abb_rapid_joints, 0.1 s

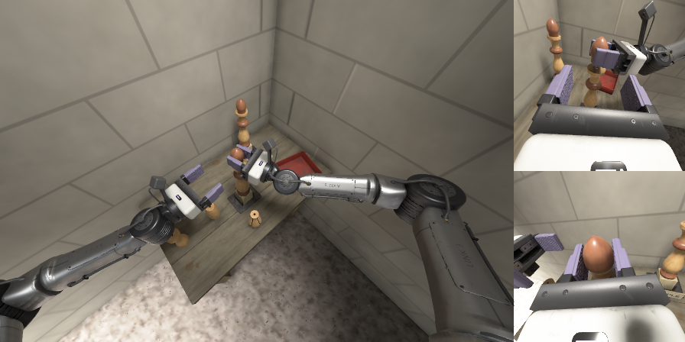R joints 72 33 -94 107 -51 -23 -57, 553 38 1045, 54 84 8, 84 -54 -1, 40. L joints 40 56 -61 131 -20 -21 -101, 473 115 1046, 69 -72 3, -72 -69 0, 78. Torso joints 334. Base. Head -4 58. Camera 229 -5 1468, 53 -4 -85, -7 -100 0
T_ROB_R: MoveAbsJ [72.1,32.9,-93.7,107.4,-50.5,-22.9,-56.9], vmax, fine, tool0;
T_ROB_R: g_MoveTo 39.6;
T_ROB_L: MoveAbsJ [40.2,55.9,-61.4,131.3,-19.7,-21.0,-100.9], vmax, fine, tool0;
T_ROB_L: g_MoveTo 78.5;
Set_torso [333.5];
Set_base [0.0,0.0,0.0];
Set_head [-4.0,58.0];

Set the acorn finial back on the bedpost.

T_ROB_R: MoveAbsJ [70.6,33.1,-92.8,106.9,-52.3,-22.1,-56.2], vmax, fine, tool0;
T_ROB_R: g_MoveTo 29.9;
